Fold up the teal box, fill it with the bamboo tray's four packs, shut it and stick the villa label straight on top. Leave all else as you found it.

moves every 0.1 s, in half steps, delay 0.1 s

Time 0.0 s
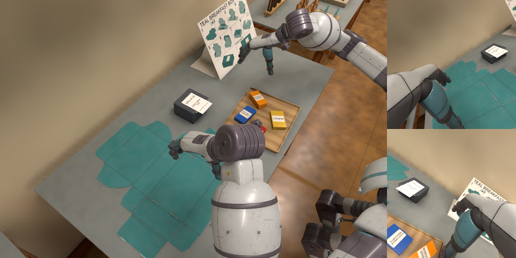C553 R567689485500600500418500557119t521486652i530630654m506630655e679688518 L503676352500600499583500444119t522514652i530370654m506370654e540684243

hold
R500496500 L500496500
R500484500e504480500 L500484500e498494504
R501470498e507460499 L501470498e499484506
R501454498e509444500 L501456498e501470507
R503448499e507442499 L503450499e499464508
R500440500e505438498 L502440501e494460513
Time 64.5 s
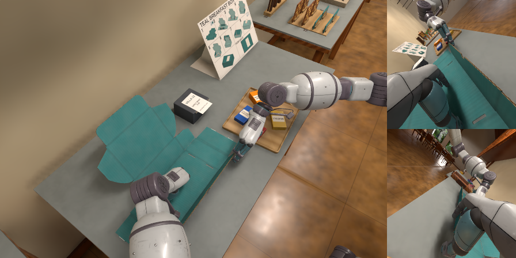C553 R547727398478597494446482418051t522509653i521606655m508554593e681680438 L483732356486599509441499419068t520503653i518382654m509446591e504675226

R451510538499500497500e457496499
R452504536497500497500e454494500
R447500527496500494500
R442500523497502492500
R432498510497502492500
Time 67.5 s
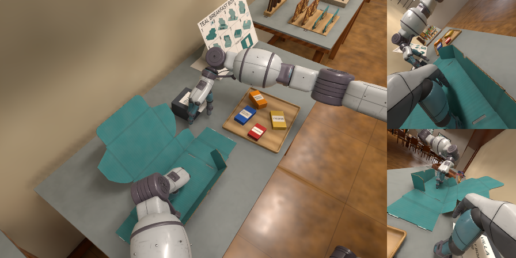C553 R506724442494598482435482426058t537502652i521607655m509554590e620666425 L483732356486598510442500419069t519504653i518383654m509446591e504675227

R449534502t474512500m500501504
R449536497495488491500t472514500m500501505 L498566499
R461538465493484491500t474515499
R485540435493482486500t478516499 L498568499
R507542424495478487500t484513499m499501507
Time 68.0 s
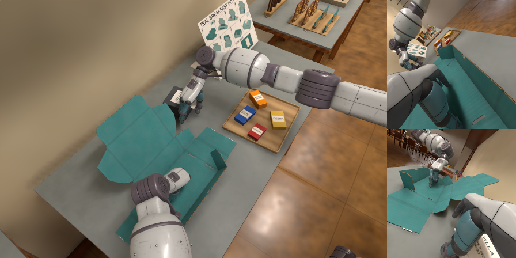C553 R497725441495598479434481427049t514511653i521607655m509554589e599657413 L483732355486599509441499419069t518503653i518381654m509446591e504675227

R520522448494484493500t505499501m499500503 L498566499
R533502464497490497500t513493501i501500500m500500499e570532546 L498562495
R540502469498494499500t512492501e584534552 L498560495
R537502470499496502500t507495500i501499500e585530546 L497558497
R536504463500498504500
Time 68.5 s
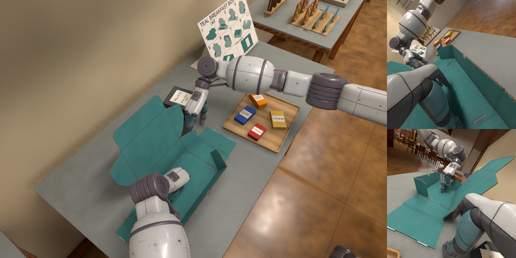C553 R505728429501598479441483421050t519511653i521607655m508555594e615668422 L483732356486599509441499419069t519503653i518381654m509446591e504675226

R532500457502498505500
R521498446503500508500
R509496439503500508500
R486490437503500508500
R464482443503498508500i501501500e493498497
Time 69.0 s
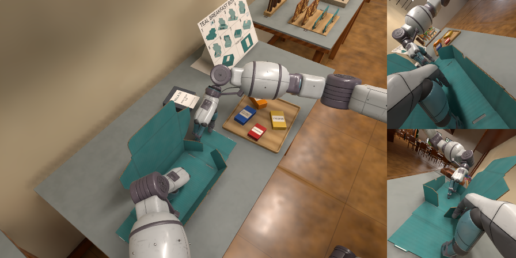C553 R512726416495598483442483420051t521509653i521605655m509555593e633675429 L483732356486599509440499420069t520503653i518382654m509446591e504675227

R443482456503498508500
R431488468502500505500i500502500
R428500480
R435506489500500500500
R473502506i500502500
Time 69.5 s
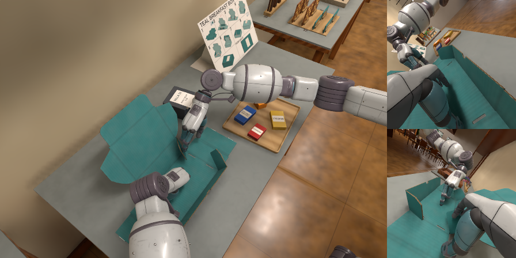C553 R498722406490598485443482420051t521509653i522606655m509555593e625674426 L483732356486599509440499420069t519503653i518382654m509446591e504675227

R516492522
R550480546499500497500e551488538
R560474557496498494500t500502500i499500500
R557482549497490492500i499499500
R551500529497482492500t500509500i500492500m500500497
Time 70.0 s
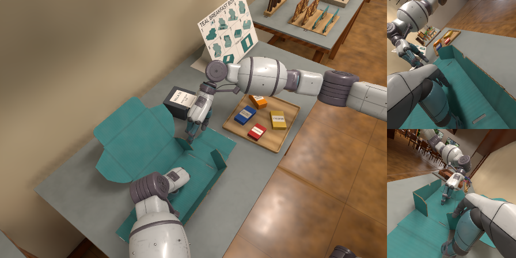C553 R506716414492598484444482419051t521510653i521607655m509555593e629671429 L483732356486599509440499420069t520504653i518382654m509446591e504675227

R545514513499476493500t500501500i500499500m500500499
R543518508499474493500t500501497i500499498
R541518507501472494500t500502492i500497493m500500501
R541518507501472492500i501495492m500500501
R540518504501472492500t500502495i501496492e500490504
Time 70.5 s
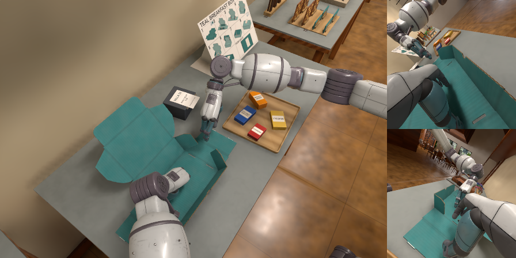C553 R519717416499599483461484409041t522516648i522600650m509555592e633671431 L483732356486599509440499420069t520503653i518382654m509446591e504675227

R540520504499472493500t502504493i502497492
R539526506499474493500t502505491i501496492
R538536508501476494500t501507497i501495500m500500498
R528556510501482494500t500501498i500500499m500499500
R518574514500490496500t500501500i500498499m500499500
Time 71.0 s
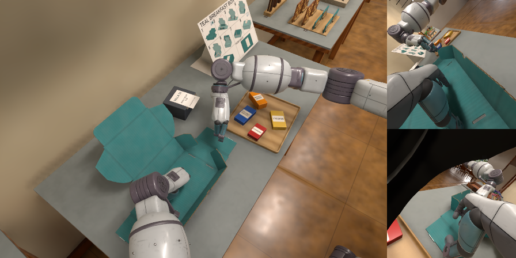C553 R531722417507599485482486403031t523523639i524593641m509555592e634670432 L483732356486599509440499420069t520503653i518382654m509446591e504675227

R506576511t500506498i501493496m500500498
R498560506t500499498i500501498m500501500e497514492
R492536503t500500499i500501500
Rt500496498i499504499m500500502
Ri500502499 L499560497
